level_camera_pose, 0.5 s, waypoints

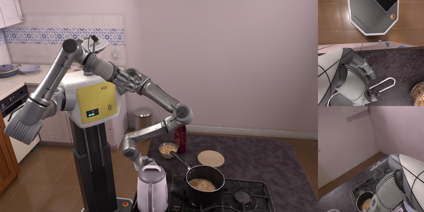R -134 396 1015, 61 62 49, 58 7 -81, 104, tips 9 -10 133, 25 112 135, 7 113 135, -11 113 131. L -65 1032 1241, 80 43 43, 42 -90 13, 24, tips 15 -30 134, 25 -70 135, 6 -71 135, -11 -72 131. Camera 1084, -1 46 89, 100 2 0
R466599504561562549558507419104t500500500i500500500m500500500r500500500 L484758560580543543542410513024t500500500i500500500m500500500r500500500

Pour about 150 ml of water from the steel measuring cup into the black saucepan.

L486758561584533543533406508024t500499500
